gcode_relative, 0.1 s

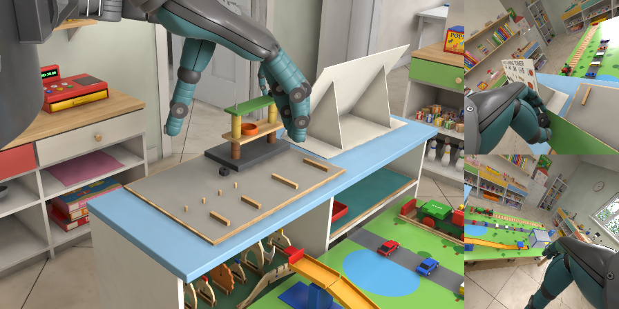R 388 -361 485, 0 0 -100, 100 0 0, 96, tips 15 -12 123, 21 106 124, 4 106 125, -13 107 122. L 576 565 192, 0 1 -100, -99 -16 0, 34, tips 15 -22 125, 24 -71 125, 6 -72 125, -10 -41 65. Base. Camera 351 -829 682, 7 89 -44, 100 -7 1

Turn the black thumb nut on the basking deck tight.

T2 G91 G1 X0.2 Y-0.3 Z-0.4 A0.0 B0.1 C9.2 S34.2
